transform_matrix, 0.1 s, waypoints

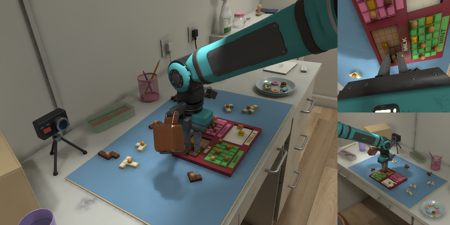R 656 -85 38, 0 0 -100, -100 -9 0, 20. Camera 261 430 527, 59 -64 -50, -77 -64 -9
matrix: 0.092 -0.996 0.003 0.656 -0.996 -0.092 0.001 -0.085 -0.001 -0.003 -1.000 0.038; gripper: 0.020

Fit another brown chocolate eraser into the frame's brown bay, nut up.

matrix: 0.083 -0.997 -0.004 0.656 -0.997 -0.083 0.004 -0.085 -0.004 0.003 -1.000 0.040
